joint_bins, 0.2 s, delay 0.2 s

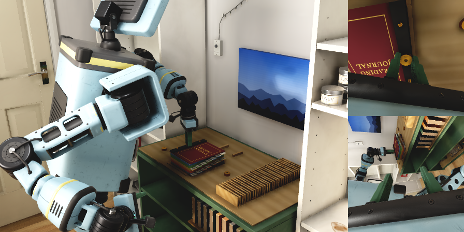R joints -59 -5 53 124 -54 86 143, 25 -339 177, 69 65 -32, -3 -42 -91, 60. L joints 104 36 -117 104 -99 63 -121, 436 180 93, 0 0 -100, 21 98 0, 23. Torso joints 478. Base. Camera -281 -1275 817, 38 86 -34, 91 -42 -4

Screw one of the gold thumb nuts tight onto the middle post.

128 128 128 128 128 128 128 139 131 127 125 129 129 126 67 0 128 128 128 128
